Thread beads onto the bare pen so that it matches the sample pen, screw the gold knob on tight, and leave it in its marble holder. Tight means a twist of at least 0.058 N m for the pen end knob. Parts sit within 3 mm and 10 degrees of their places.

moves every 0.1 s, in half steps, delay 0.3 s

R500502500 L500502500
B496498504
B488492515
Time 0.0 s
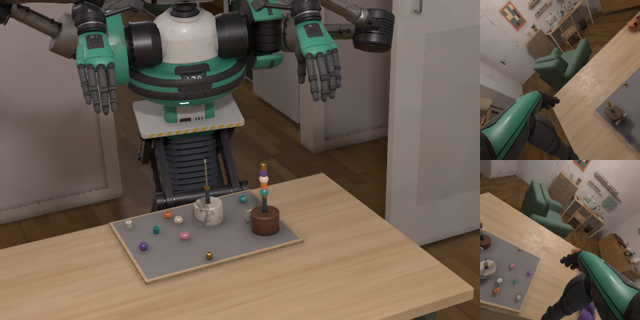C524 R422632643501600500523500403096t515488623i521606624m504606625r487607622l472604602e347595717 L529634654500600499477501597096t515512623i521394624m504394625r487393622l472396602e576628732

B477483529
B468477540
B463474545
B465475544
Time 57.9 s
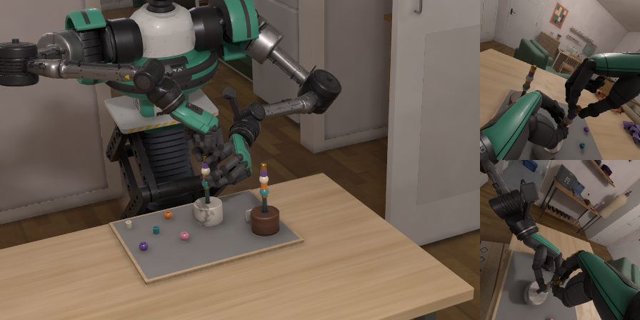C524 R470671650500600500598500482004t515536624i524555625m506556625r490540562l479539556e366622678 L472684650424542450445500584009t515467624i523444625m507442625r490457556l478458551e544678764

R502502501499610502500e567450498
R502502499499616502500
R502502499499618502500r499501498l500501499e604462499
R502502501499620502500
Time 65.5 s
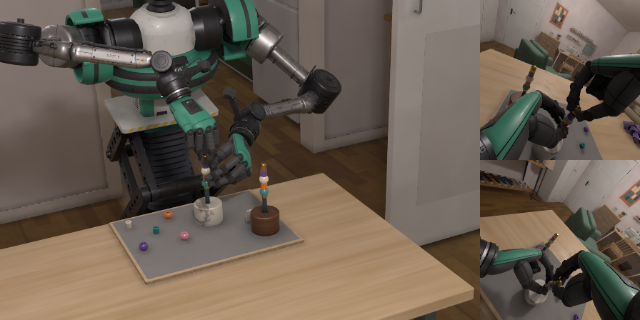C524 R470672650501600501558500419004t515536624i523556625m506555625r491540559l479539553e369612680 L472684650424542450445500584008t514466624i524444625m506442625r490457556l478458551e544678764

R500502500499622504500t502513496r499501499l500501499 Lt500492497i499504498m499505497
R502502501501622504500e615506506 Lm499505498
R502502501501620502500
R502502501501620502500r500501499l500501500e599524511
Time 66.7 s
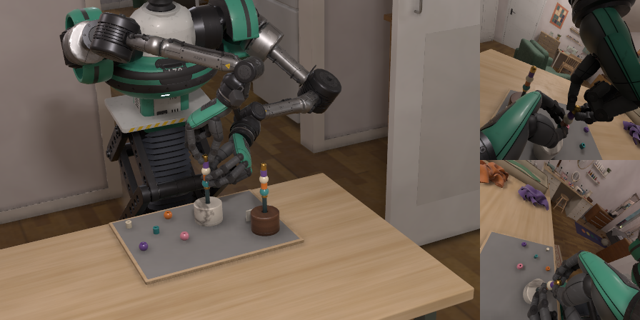C524 R471672650501600500401501513004t515536624i523556625m506555625r490543556l478542551e422613685 L472684650424542450445500584008t514466624i524444626m506442625r490457556l478458551e544678764

Rt501510497i499494498m500495498
R500502500500494500500t500504499i500498499m500498499
R500502500500486500500t500499500i500501500m500501500
R500502500500470500500t500499500
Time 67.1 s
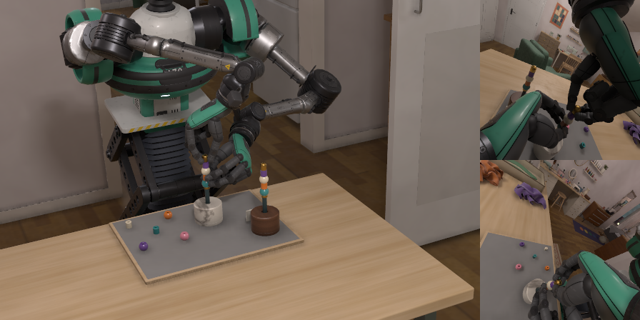C524 R471672650501600500401501514004t515536624i523556625m506555625r490543556l478542551e423613685 L472684650424542450445500584008t514466624i524444625m506442625r490457556l478458551e544678764

R500502500500454500500t500498500i499502500m500502500
R500502500500426500500t500498500i500502500m500503500e464458502
R498502501500402500500t500495500i500506500m500507500r500500501l500500501
R498500501500388500500i500507500m500509500r500500503l500498504
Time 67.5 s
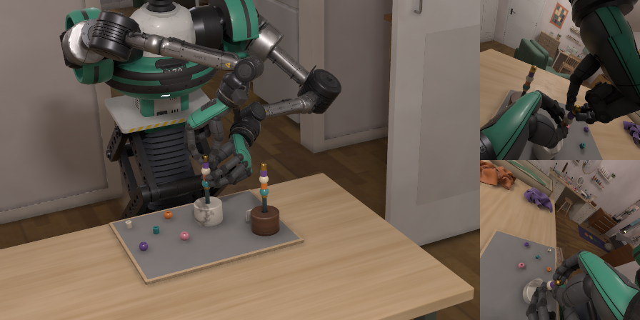C524 R471672650501600500400501500008t515534624i524558625m506556625r490543556l478542551e422612685 L472684650424542450445500584008t514466624i524444625m506442625r490457556l478458551e544678764

R498500501501386498500i500505500m500506500r500499503l500499503e420456496
R499500502501386498500i500501500m500502500r500498506l501498505
R498502501498386499500l500500503 Lt500492498i499504499m500505498
R499502502498386499500m500499500r500500504l500500503e395488495
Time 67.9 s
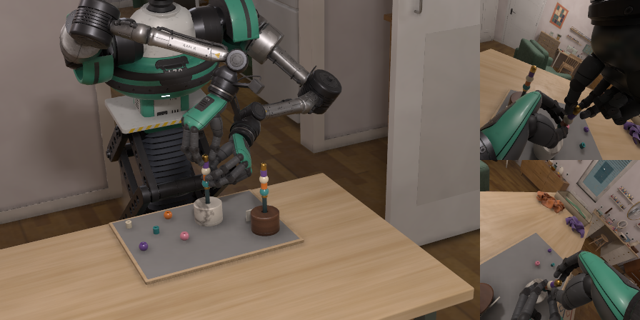C524 R471672650500600500422500437020t515530624i524564625m506565625r490542558l478541553e412604684 L472684650424542450445500584008t514466624i524444625m506442625r490457556l478458551e544678764

R498502499501386498500r500500502l500500502
R498500499501386498500r500500502e388516497
R498502499501386498500
R498502499501390498500r500500501l501500501e409538499
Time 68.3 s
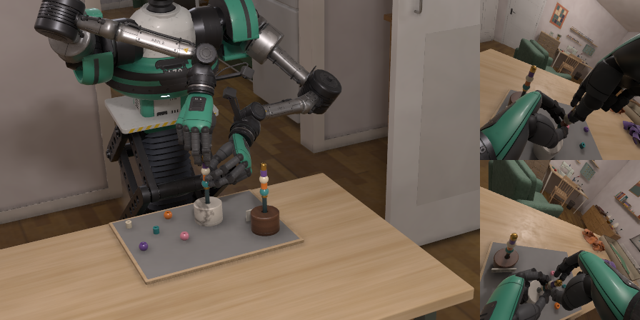C524 R471672650500600500491500400021t515529624i524564625m506565625r490541564l478540557e394599683 L472684650424542450445500584009t514467624i524444626m506442625r490457556l478458551e544678764

R499504498501396498500 Lt500490497m500506497
R499502498501402498500 Lt500489496i499505498
R499502496501408498500l500499501
R499502496501410498500e482570482
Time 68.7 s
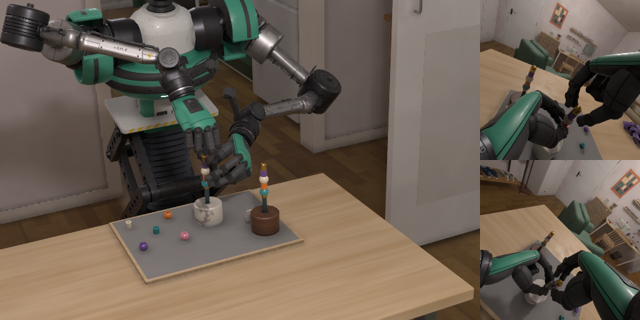C524 R470671651500600500563500423020t515529624i524564625m506565625r490541565l479540559e374604682 L472684650424542450445500584009t514467624i524444626m506442625r490457556l478458551e544678764

R501504496502408499500e501592475
R499504496502404499500e522592473 Lt500490497i499504498
R499504496502396499500 Lt500491498i499503499m499505498
R499502498502390499500
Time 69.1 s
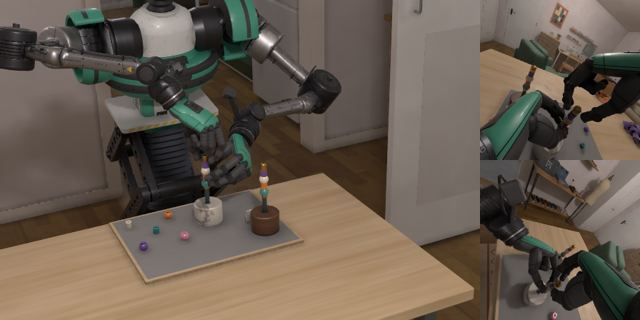C524 R470671650500600499597500477020t515529624i524564625m506565625r490541566l479539560e366615680 L472684650424542450445500584008t514467624i524444625m507442624r490457556l478458551e544678764

R500504500502384501500
R502502501502384501500e614510487
R503502503502416501500
R501500502502460501500
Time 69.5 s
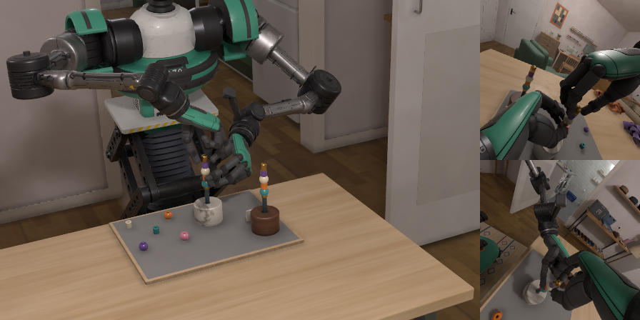C524 R470671650501600499588500547020t515529624i524564625m506565625r490541566l479539560e375629675 L472684650424542450445500583009t514467624i523444626m506442624r490457556l478458551e544678764

Lt500490497i499505498
Lt500488496i499506498m500506497
hold
Lt500490497i500504499m500505498
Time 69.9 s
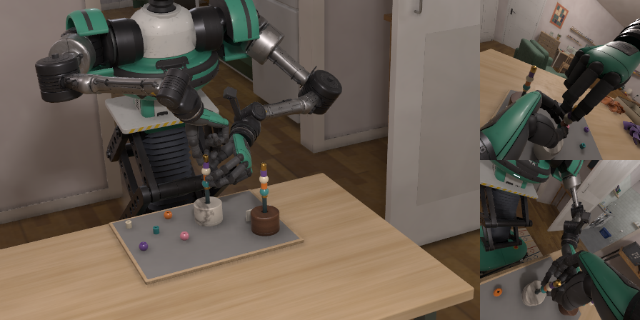C524 R470671650501600500557499582020t515529624i524564625m506565625r490541566l479539560e391631673 L472684650424542450445500584009t515467624i523444626m506442624r490457556l478458551e544678764

Lt500492497
hold
R500502500
Rt500504500i500495500m500495500
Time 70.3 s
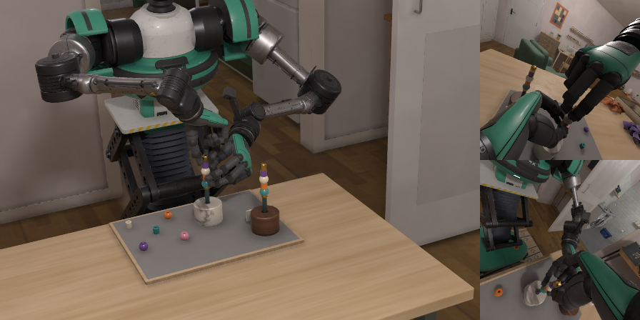C524 R470671650501600500557499582020t515529624i524564625m506565625r490541566l479539560e391631673 L472684650424542450445500584008t515466624i524444626m506442624r490457556l478458551e544678764

R498504499500502500500
R498504499500506500500t500504500i500495500m500495500
R498504499500508500500t500504500i500495500m500495500
R500502500500510500500t500504500i500495500m500495500
